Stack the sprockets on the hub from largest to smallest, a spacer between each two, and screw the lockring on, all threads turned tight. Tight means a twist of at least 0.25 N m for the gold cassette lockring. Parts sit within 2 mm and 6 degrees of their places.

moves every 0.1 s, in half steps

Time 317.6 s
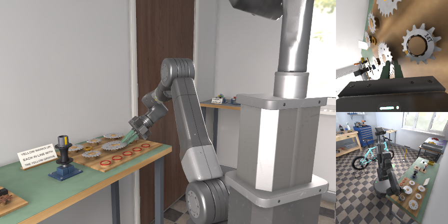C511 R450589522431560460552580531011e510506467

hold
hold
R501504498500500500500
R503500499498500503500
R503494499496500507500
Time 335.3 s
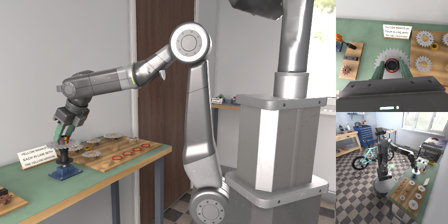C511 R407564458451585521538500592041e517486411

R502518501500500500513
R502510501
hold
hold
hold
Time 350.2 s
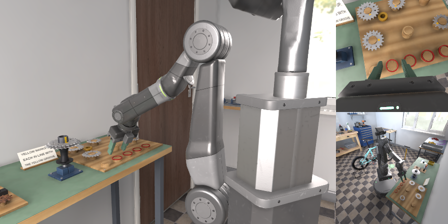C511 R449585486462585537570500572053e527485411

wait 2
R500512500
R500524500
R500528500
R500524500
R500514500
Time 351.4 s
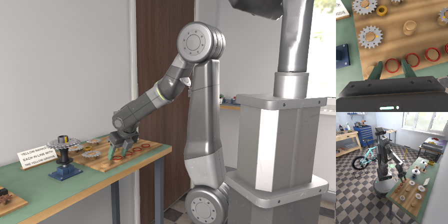C511 R449591486463585536570500572053e524486414

hold
R500498500500500500460
R500498500500500500490
R500500500499500502490
R501500498499500502490
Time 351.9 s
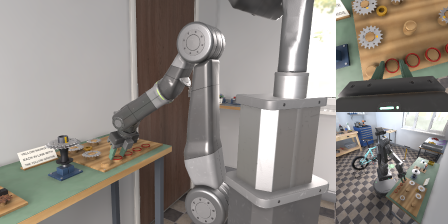C511 R449591486462585536570501572041e523486414

hold
hold
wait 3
R502484501
R498466499
R485450490502500501500
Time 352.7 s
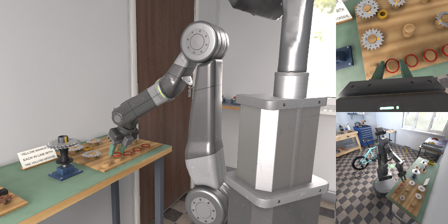C511 R448586486462585536570501572041e526485412

R468444479503500502500
R452440468503500502500
R441440458503500502500
R436440455504500505500
R434440455504500505500
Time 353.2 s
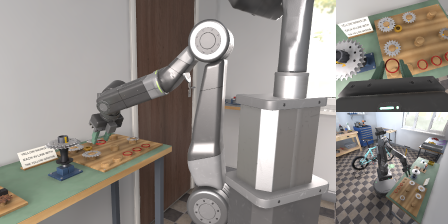C511 R434570475460583540570500571041e529485409

R434440455504500505500
R434442455504500505500
R432444454504498505500
R430452453504498505500
R434474455504500508500
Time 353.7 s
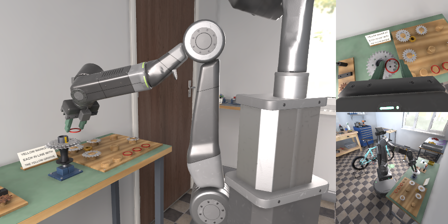C511 R415556463457579543570500571041e525485409

R444494462504500508500
R467510478
R487518491
R498514499502500501500
hold
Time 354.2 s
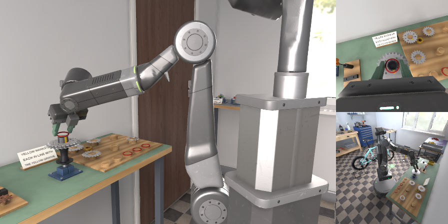C511 R408558458455577545570500571041e519486409

hold
hold
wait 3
R503504499
R503508499
R502508501
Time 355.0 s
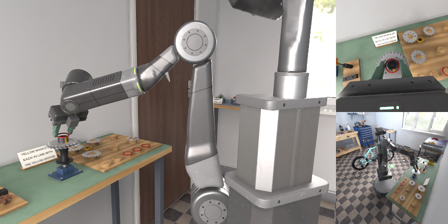C511 R408559458454577545570500571041e519486409

R501506503
R499502504
R497500505
R497500505497500498500
R498500503494500494500
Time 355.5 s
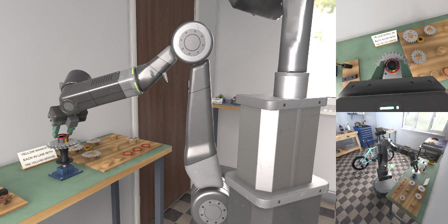C511 R408560459456579543570500571041e517486410

R498500506491500492500
R498502503489500491500
R498502503491500492500
R499504502494500494500
hold
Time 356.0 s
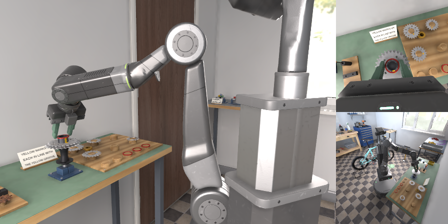C511 R407561459463585537570500571041e514487410

R502502501
hold
hold
hold
R502508501
R502516501
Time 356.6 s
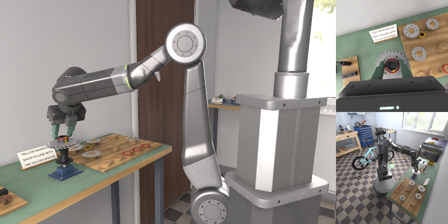C511 R407562459462585537570500571041e514487411

R502518501
R502512501500500500513
R502506501
hold
hold
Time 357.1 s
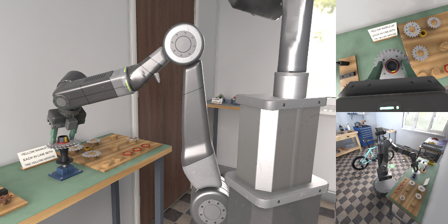C511 R407565459463585537570500571054e513487411

hold
hold
R502480501
R501464510499498502540
R493474543501490503540
R485498579502482501540
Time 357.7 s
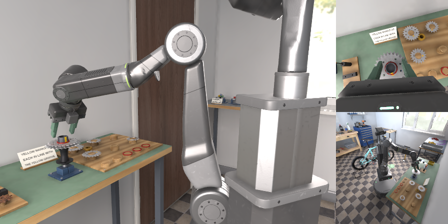C511 R407560463461585536568500574054e513487411

R481522596502478501540
R480534598502478504530
R481538596502478504500
R483538597502478504500
R483540597502480504500
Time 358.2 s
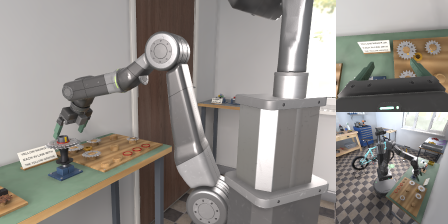C511 R401569489452583527551501586103e501491423

R484540593503480502500
R484542581502480501500
R489544567502484501500
R495540540502492501500
R499528512
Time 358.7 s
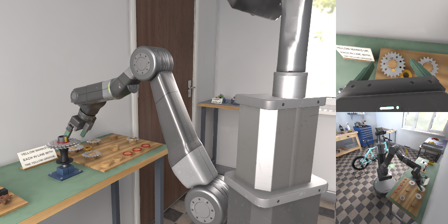C511 R396581510447582521537500593103e490499437

R503514499502500501500
hold
hold
hold
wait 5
R504496498
